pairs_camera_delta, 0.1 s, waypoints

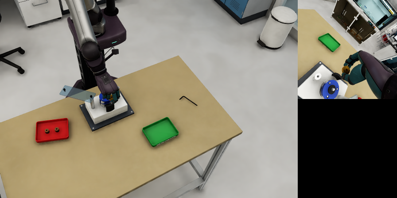R -168 -10 1337, -5 60 80, 62 65 -44, 21, tips 16 27 124, 23 63 125, 6 64 126, -10 43 56, -22 42 51. Base. Camera 1255, 5 -60 -80

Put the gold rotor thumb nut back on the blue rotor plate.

position x=-36 y=-36 z=+32 rotation rx=-0.1 ry=+3.7 rz=+5.5 grip=-14 thumb thumb_x=+1 thumb_y=+16 thumb_z=-5 index index_x=-1 index_y=-7 index_z=-2 middle middle_x=+0 middle_y=-10 middle_z=-4 ring ring_x=+0 ring_y=+0 ring_z=+0 little little_x=+1 little_y=-1 little_z=+2 | base forward=+0 left=+0 turn_left=+0.0
